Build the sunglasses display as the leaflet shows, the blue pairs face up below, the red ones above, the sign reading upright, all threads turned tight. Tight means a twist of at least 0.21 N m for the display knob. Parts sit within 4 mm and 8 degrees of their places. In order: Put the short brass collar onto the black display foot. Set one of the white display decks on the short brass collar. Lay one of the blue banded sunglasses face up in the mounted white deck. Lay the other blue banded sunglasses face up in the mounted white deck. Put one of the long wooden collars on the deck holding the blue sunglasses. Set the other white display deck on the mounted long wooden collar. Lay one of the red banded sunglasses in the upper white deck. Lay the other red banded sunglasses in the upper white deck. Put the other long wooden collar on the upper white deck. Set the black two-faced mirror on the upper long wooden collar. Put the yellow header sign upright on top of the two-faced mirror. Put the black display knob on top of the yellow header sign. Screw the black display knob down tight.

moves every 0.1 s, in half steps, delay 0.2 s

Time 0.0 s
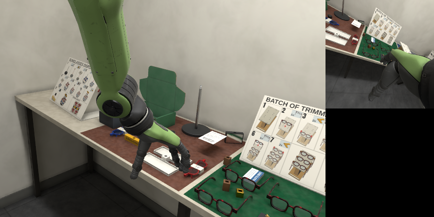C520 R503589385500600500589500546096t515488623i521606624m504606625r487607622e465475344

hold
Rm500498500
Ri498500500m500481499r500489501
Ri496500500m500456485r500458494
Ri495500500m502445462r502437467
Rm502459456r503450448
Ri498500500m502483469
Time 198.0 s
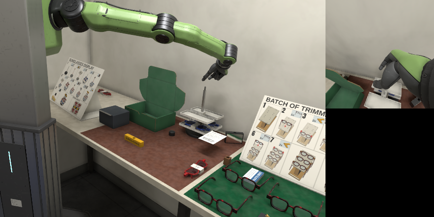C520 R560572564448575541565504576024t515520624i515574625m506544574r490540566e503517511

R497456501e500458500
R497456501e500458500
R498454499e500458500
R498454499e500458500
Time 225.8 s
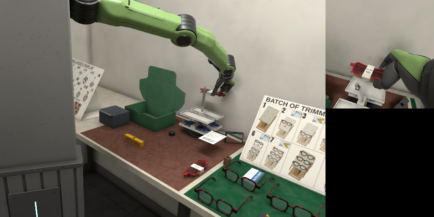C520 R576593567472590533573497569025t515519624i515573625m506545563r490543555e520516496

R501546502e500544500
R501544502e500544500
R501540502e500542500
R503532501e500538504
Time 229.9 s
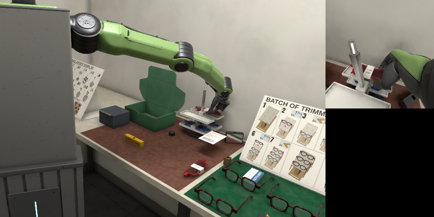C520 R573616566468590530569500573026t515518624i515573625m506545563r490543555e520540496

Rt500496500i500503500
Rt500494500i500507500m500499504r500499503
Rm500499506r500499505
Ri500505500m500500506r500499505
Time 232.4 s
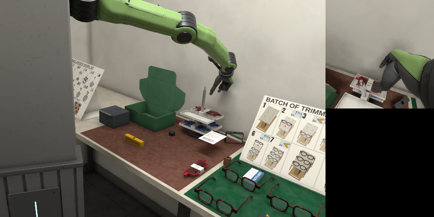C520 R573589566468590529568501573038t515511624i515583625m506544574r490540566e520514496

hold
hold
hold
R499498498500500500500
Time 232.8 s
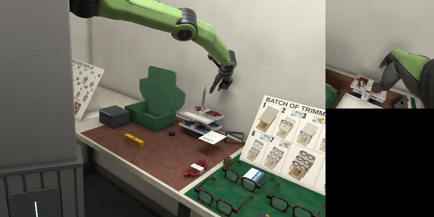C520 R573588566468590530569500573038t515511624i515583625m506544574r490540566e520511496

B500500494
B500500479
R501500497 B500500461
R503498493 B500500448
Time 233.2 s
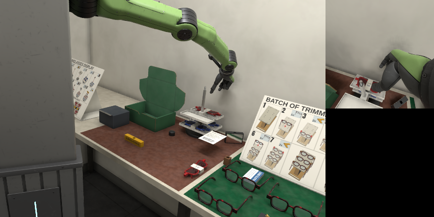C520 R575587562469590530570501571038t515511624i515583625m506544574r490540566e521511493

R503498493 B500500444
B500500450
B500500465
B500500485
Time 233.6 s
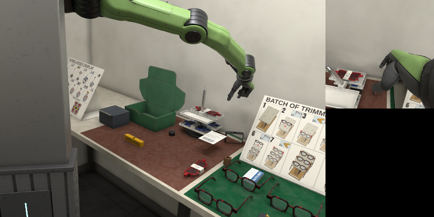C520 R591587536473590534580501560038t515511624i515583625m506544574r490540566e526511478

R497498508
hold
R499500501
hold
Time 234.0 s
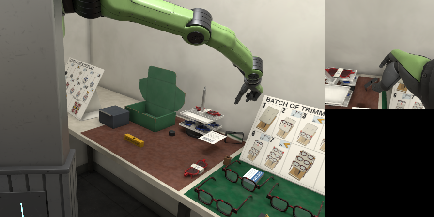C520 R595587528475590536582500557038t515511624i515583625m506544574r490540566e528511470

hold
R489508488494488497500t500497500i500503500
R478520477490474493500
R469528464485462490500
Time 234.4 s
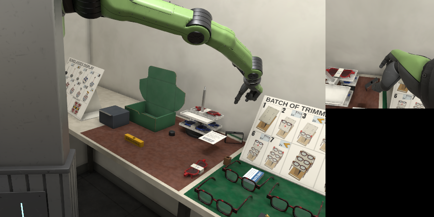C520 R594588528475590535582501558038t515511624i515583625m506544574r490540566e528511471

R463532455483454488500
R459536450485450487500
R457538447488448487500
R457536448489448488500
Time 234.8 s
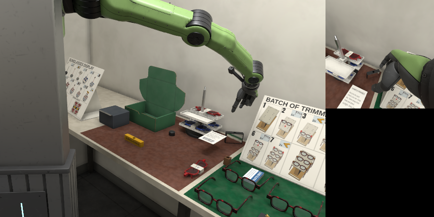C520 R587594519475595517561502579042t515508624i515585625m506544574r490540566e528512468

R457536448491448487500
R455536446495448486500
R455536446498448486500
R455538446501446486500
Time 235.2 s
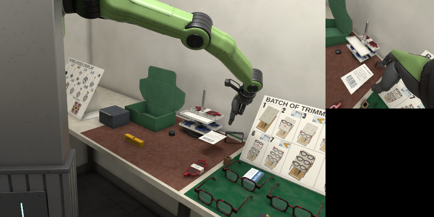C520 R578603507482598501526504597042t515508624i515585625m506544574r490540566e528514464

R455538446502446487500
R454538447506448486500
R454538450508448485500
R452538452511450482500
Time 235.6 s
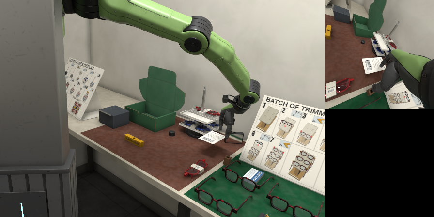C520 R568613493495600498481501598042t515508624i515585625m506544574r490540566e526518456

R451538453513452482500
R449538454516452482500
R449536457518454481500
R452536460519458479500
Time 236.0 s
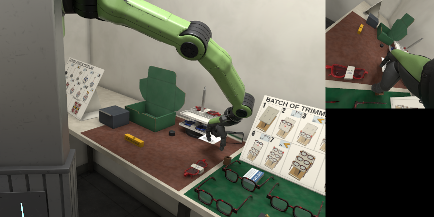C520 R558622483508599508446497584042t515508624i515585625m506544574r490540566e524521449

R453534464519462479500
R460528472516468482500
R468520480513476485500
R482510489507486490500
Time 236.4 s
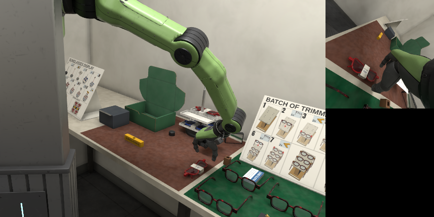C520 R548629476518595526424496565042t515508624i515585625m506544574r490540566e520525441

hold
R500500500
hold
R496500498
